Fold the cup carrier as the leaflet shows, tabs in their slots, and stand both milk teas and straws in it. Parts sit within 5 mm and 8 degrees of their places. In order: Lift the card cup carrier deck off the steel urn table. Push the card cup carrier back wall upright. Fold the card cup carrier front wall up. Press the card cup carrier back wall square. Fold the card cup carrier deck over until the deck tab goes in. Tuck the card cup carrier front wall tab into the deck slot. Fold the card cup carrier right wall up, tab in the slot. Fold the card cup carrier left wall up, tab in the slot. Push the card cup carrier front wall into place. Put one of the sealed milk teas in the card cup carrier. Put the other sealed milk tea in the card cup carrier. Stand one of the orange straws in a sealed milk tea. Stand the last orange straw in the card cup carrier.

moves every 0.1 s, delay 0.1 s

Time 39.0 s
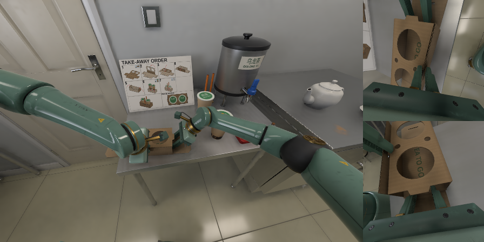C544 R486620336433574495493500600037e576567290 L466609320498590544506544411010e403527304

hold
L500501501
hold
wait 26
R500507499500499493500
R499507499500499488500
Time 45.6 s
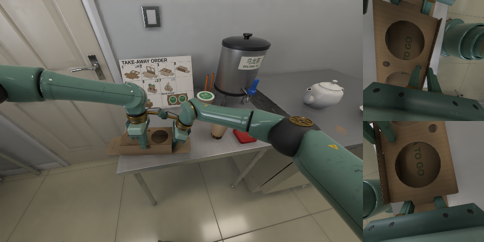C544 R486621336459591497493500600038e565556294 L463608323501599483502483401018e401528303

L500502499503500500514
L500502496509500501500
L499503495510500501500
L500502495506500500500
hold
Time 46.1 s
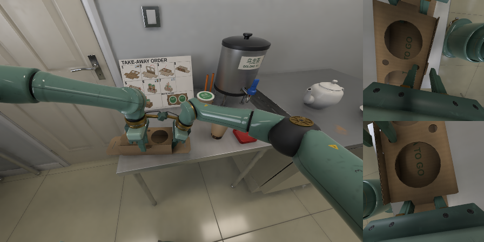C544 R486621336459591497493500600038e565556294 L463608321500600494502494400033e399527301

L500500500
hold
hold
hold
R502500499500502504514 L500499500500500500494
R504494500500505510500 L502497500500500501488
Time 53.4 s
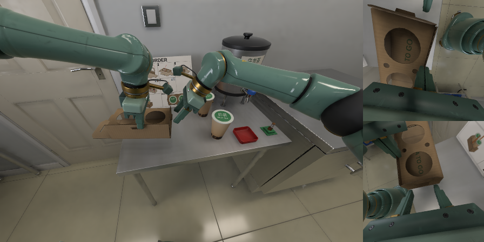C544 R493577335444583499498500600052e582537292 L466578321486599496503496400001e407505298

R500500499
R503500499 L501499499500499500500
R512501497500502502500 L503499500500496500500
R522502494500505504500 L506499503500492500500
R529504489500510505500 L511499506500485500500
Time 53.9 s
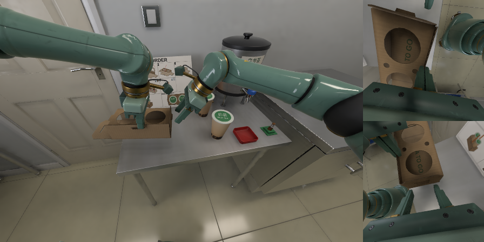C544 R497578335443582500500500600052e588539290 L467578321487599495507496400001e409505298

R532506483500514504500 L516499508500478500500
R530509476500518501500 L520499512500472500500
R525512469500521499500 L522500516500467500500e522503510
R518515464499523497500 L523500520501463499500e520511513
R512518461497525495500 L523500524501460499500e518516514
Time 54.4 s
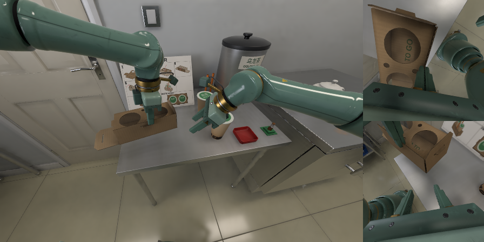C544 R511582324443580519530499595052e608542279 L476578328490599489552496415001e420505303

R504518460496527493500 L521499526501458499500e518516513
R497519459496528493500 L519500528500457499500e517517512
R488518464497528495500 L516500529500457499500e514517510
R481516471498527497500 L513499528501458499500
R476514479499525498500 L509500527501461500500
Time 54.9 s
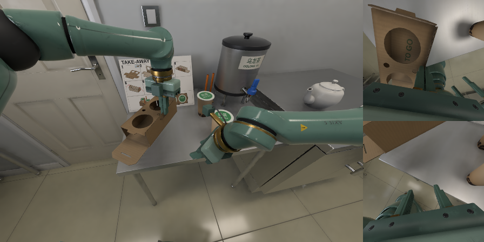C544 R511591304464586537571500571052e601540284 L486577342500599485597496474001e429512308

R473512485500523499500 L507498525501464500500
R475512491500520499500 L504499520501469499500
R477511496500517500500 L502499516501474499500
R484508499500511500500e468497507 L501500511501482500500e494522506
R490506500500507500500e479493504 L501500507501489500500e493523506
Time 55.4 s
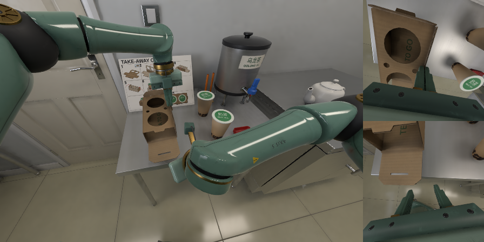C544 R498598298479586546592500540052e578540293 L490577353508599488595496531001e433515309

R495503500 L499500504501494500500e495512503
R498501500500501500500
hold
hold
hold
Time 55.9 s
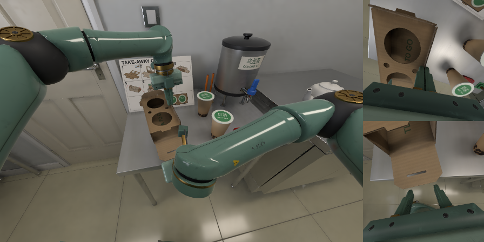C544 R496600299482587547593500536052e575540294 L490578355509599489593496538001e432519311

hold
hold
L500498499
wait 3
R494490503e495486501
R489479508e491476501
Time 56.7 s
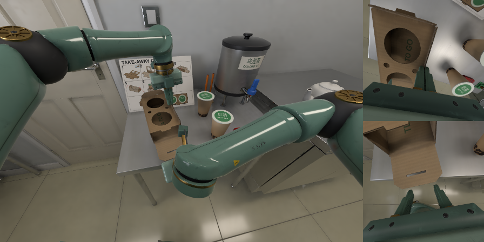C544 R496600299482587547593500536052e574538294 L490578354509599489593496537001e432519311

R488468511501499500500
R491463513503499501500
R492462521510500504500
R491468527516501507500
R490476529517501507500e498485497
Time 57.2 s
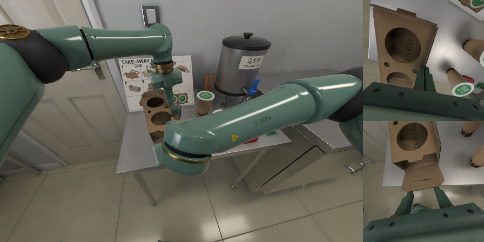C544 R491583307478581554593500537052e573526293 L490577354509599490593496537001e432519310

R491485525514500505500e496484497
R492492519509500503500e496491499
R494496514e496498500
R496498511
R497498508
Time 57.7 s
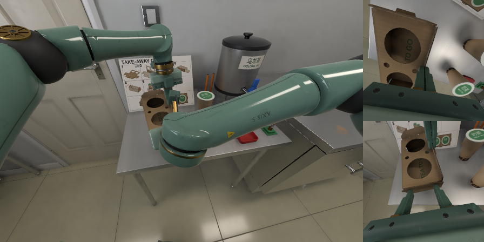C544 R487577318474570567593500537052e571522292 L490577354509599489593496537001e432519310

R501497496
R504495488
R504496489
R502498495
hold
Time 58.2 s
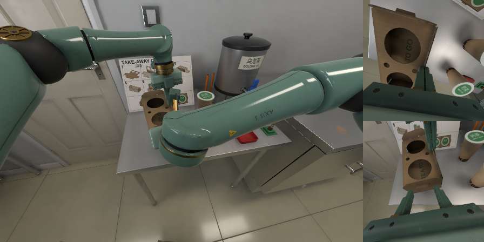C544 R487576316474570567593500537052e572521292 L490578354509599489593496537001e432519311

R500500499
hold
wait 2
R499500498
hold
hold
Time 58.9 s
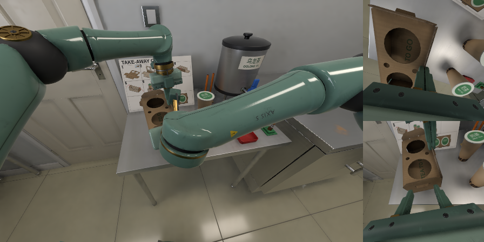C544 R487576315474570567593500537052e571521292 L490578354509599489593496537001e432519311

hold
R498502504
R496504509500499500500
R495504510
R497501507
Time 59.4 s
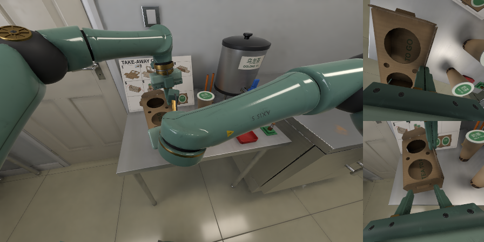C544 R486578318473570566593500537052e571523293 L490578354509599489593496537001e432519311

R501497496
R505494488
R505495489
R502498495
hold
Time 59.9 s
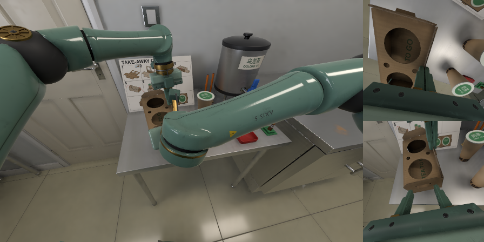C544 R487576315473570567593500537052e572522292 L490578354509599489593496537001e432519311

R499500499
hold
R499501503
R497503507
R497503509
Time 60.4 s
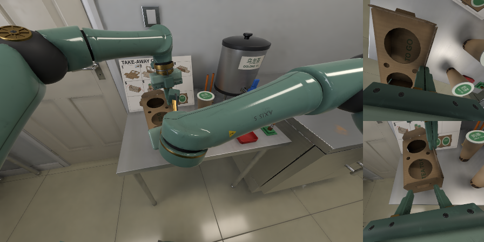C544 R486577317473570566593500537052e571523292 L490578354509599489593496537001e432519311

R498500506
R502497495
R505494486
R504495488
R501498495
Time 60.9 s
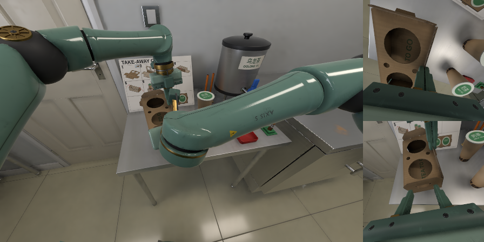C544 R487576315473570567593500537052e572521292 L490578354509599489593496537001e432519311

hold
hold
R511495481499500500500 L500499495500505500500
R525490464497500499500 L500499491500512500500
R541488461493500497500 L499499485500520500500
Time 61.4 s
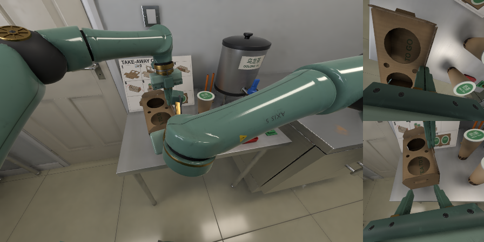C544 R492574307473571565593500538052e575519291 L490578353508599488595496530001e431519310

R552490467488500495500 L498499481500526501500
R559492472484501494500 L496500476500534501500
R561492475483501494500 L494500472499539500500
R562492476482500494500 L489501468499543500500
R562491476482500493500 L485502467499545501500
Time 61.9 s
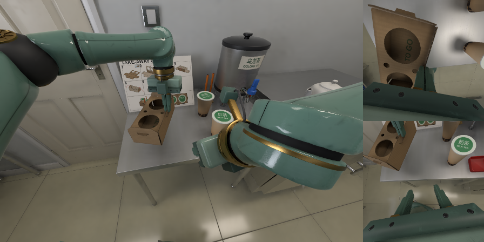C544 R522570294481587546593500537052e604518277 L487578340500599486595496468001e424521310

R561491476482500493500 L481503468500545501500
R561490476482500494500 L477503469500545501500
R563490476482500494500 L473505470499545501500
R562490476483500493500e533502447 L472508473499545501500
R558491477484500493500 L471514478499542501500
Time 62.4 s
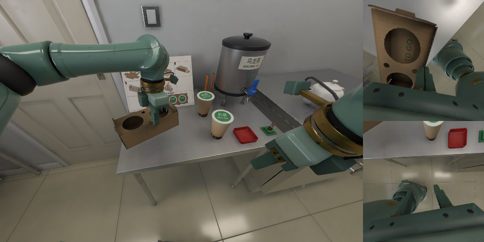C544 R554565282492598518593500538052e627520251 L474580325490599491542496409001e411526307

R552491479485500494500 L471522482499538502500
R541493483488500496500 L481534489499525501500
R529495489492500497500 L491543495500512501500
R516497494495500497500 L496541498
L498532499
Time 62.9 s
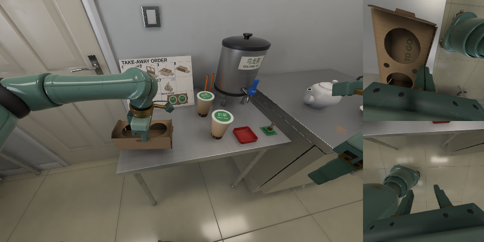C544 R573562275499600501593501538052e633523237 L466598320486599496504496400001e403540305

L499524499
L500519499
L500514500
L500512500500500500521
hold
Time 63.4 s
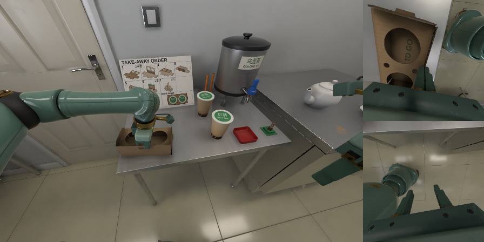C544 R573562275500600500593500538052e633522237 L466608320486599496504496400003e403547305

hold
L500500500
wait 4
R501500501
hold
hold
hold
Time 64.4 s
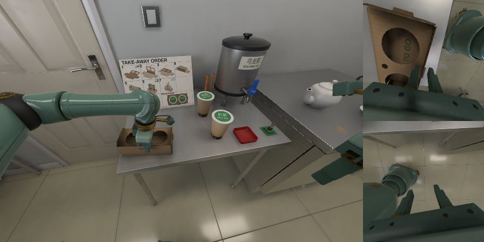C544 R573562276500600500593500538052e633522237 L466608320486599496504496400022e403547305

R507499506500492500540 L500485499
R514499514500482500540 L499469498
R522500521501473501540 L496454495500500499500
R525500524501468501518 L491449489500500498500
R526500525501466500500 L483450480501500497500e475473483
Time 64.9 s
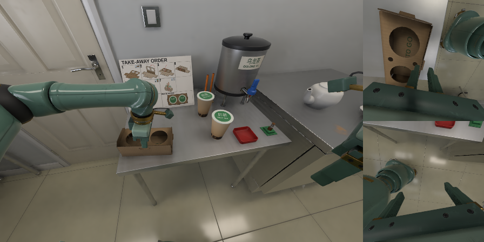C544 R580562282499600500578501562110e634523235 L465595318487599496504496400022e400536303

R526502525501466500500 L476454472501500496500
R522508522501471500500 L472458467501500495500
R518516517501478499500e500502501 L472460466501500495500
R512529511501485499500e502507499 L473463468501500495500
R507537506501491499500e503513499 L476467471501500496500
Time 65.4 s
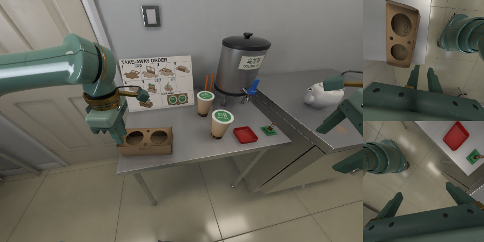C544 R591567294500600500538500592110e634525236 L452572304495600499504500400022e382526287

R503536502e503514499 L481475478500499497500
R501528500e501508499 L487483484500499498500
R500515500e501504499 L493491492
hold
R500500500
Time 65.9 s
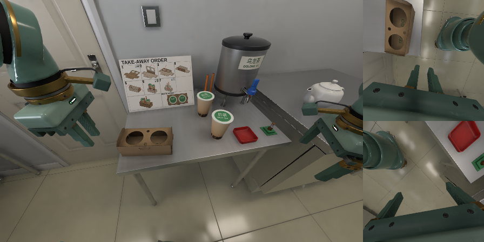C544 R592581295500600500533500594110e635529236 L445562296500600501505501400022e376525278

L500499499
hold
hold
L500500500
B503501506
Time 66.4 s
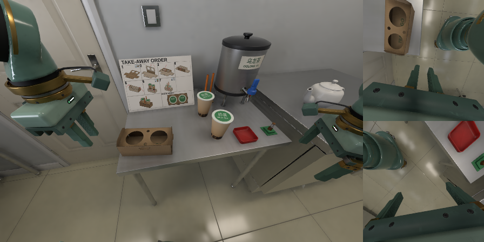C544 R592581295500600500533500594110e635529235 L445562295500600500505500400022e376524278

B507502517
B512503529
B517505540
B521506548
B524507555
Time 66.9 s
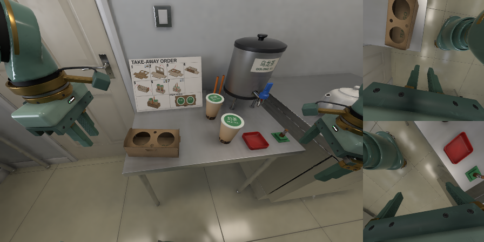C544 R592581295500600500533500594110e634529240 L445562296500600500505500400022e375524277

B525508558
B526508560
B524507557
B521507551
B519506544
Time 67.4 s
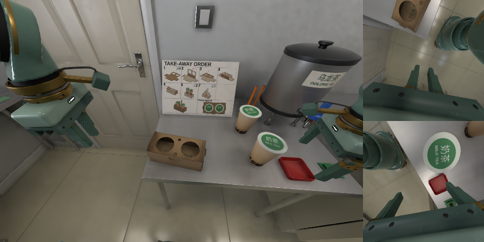C544 R592581295500600500533500594110e634529238 L445562295500600500505500400022e375524276

B515504534
B510502522
B504501510
hold
hold
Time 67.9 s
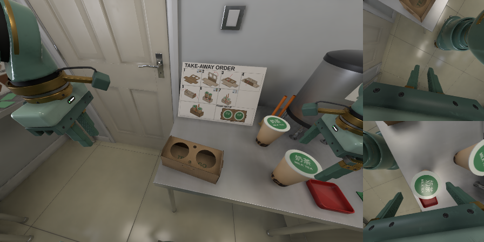C544 R592581295500600500533500594110e635529235 L445562295500600500505500400022e376524278

hold
hold
R504509501
R507519503
R506527503
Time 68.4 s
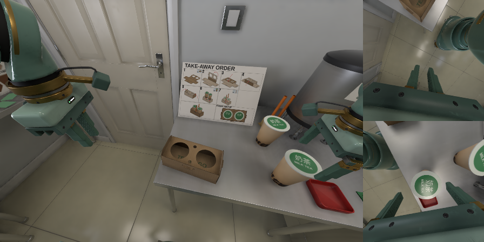C544 R593583295500600500533500594110e635530235 L445562296500600500505500400022e376524278

R503528501
R501522499
R500516499
R500508500
hold
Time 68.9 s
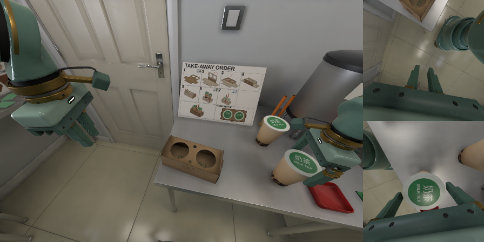C544 R594595296500600500533500594110e635534236 L445562295500600500505500400022e376524278

hold
R499499499500500500475
hold
R500500499
hold
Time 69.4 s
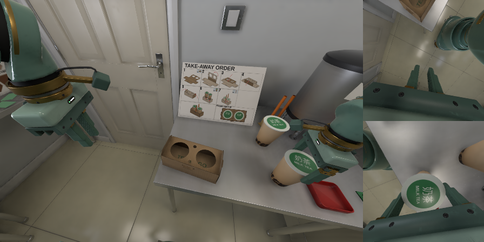C544 R594595296500600500533500594093e635534236 L445562295500600500505500400022e376524278

hold
hold
R500487500
R499473500
R497456501
R493446501
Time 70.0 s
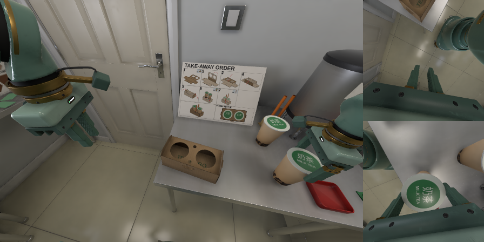C544 R594588296500600500533500594093e635531236 L445562295500600500505500400022e376524278

R483448504
R471457507e489476521
R456471511e484477532
R444482513e477479542
R435492514e471484549
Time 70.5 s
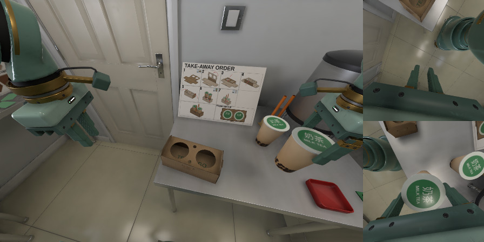C544 R580568299500600500533500594093e628520249 L445562296500600500505500400022e376524278

R431496515501500500500e465487551
R428498516
R429498516
R430498516
R429498516501500500500
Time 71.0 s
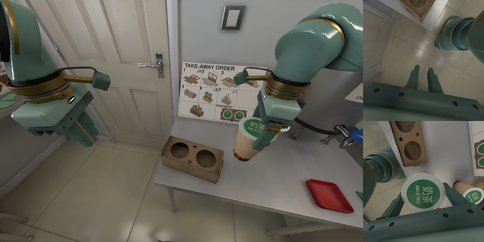C544 R544567307500600500533500594093e605515275 L445562295500600500505500400022e376524278

R429498516
R430498515
R434498514
R440499513
R454504510
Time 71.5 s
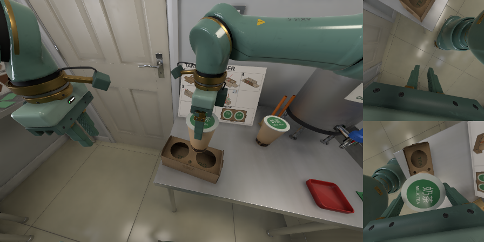C544 R509567314501600499533500594093e574514289 L445562295500600500505500400022e377524278

R467510507
R483514505
R493515503501500500500
R499510501
hold
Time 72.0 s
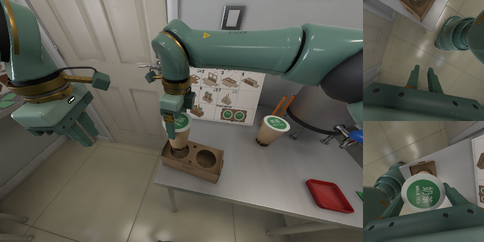C544 R496574317500600500533500594093e564518292 L445562295500600500505500400022e376524278

hold
hold
hold
R502509499
R504521500
R504530500
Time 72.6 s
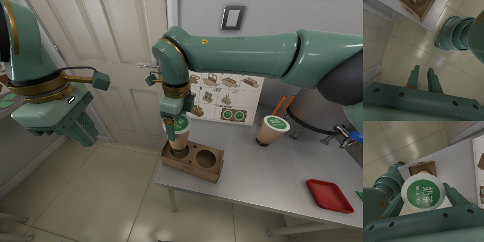C544 R497577317500600500533500594093e565521293 L445562295500600500505500400022e377524278

R503531500
R501527499
R500521498
R500515499
R500512499500500500517
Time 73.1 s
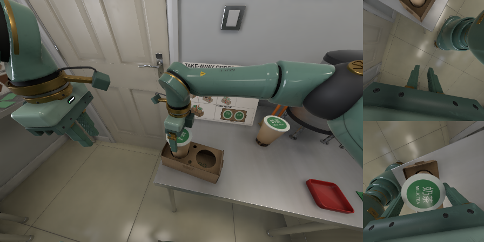C544 R497592317500600500533500594093e566529294 L445562295500600500505500400022e376524278

R500506499
hold
hold
hold
hold
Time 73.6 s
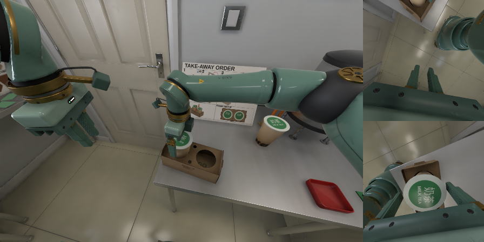C544 R497594317500600500533500594110e566530294 L445562295500600500505500400022e376524278

R501483500
R501466500
R506457501
R513459502
R527467505
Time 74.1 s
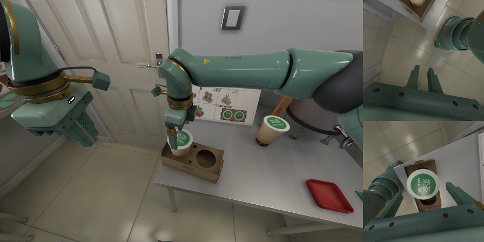C544 R500579318500600500533500594110e568520292 L445562296500600500505500400022e377525278

R540479507
R553491510e543497489
R564497512e549501486
R569499513499500500500
R571500514
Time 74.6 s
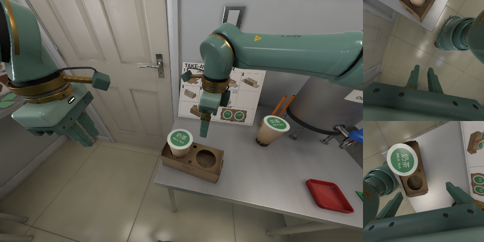C544 R528573324500600500533500594110e590518285 L445562295500600500505500400022e376525278

R570500514
R570500513500501500500
R571499514
R571500514
R571500514
